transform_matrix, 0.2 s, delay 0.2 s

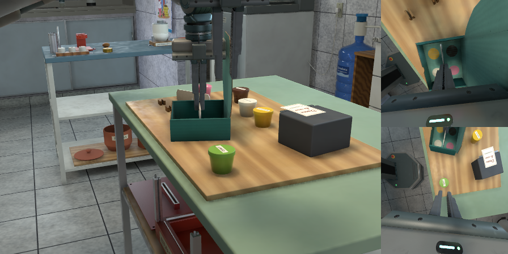R 615 -214 226, 4 19 -98, 99 -16 0, 16. L 632 85 79, 0 0 -100, 98 -19 0, 2. Base. Camera 403 -947 377, 18 93 -32, 98 -20 -2
right matrix: 0.155 0.987 0.035 0.615 0.969 -0.159 0.189 -0.214 0.192 0.005 -0.981 0.226; gripper: 0.016
left matrix: 0.193 0.981 -0.002 0.632 0.981 -0.193 0.000 0.085 -0.001 -0.001 -1.000 0.079; gripper: 0.002
base: 0.000 0.000 0.000

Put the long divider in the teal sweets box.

right matrix: 0.154 0.987 0.034 0.615 0.969 -0.158 0.188 -0.214 0.191 0.004 -0.982 0.226
left matrix: 0.189 0.982 -0.001 0.632 0.982 -0.189 0.000 0.086 0.000 -0.001 -1.000 0.048; gripper: 0.000
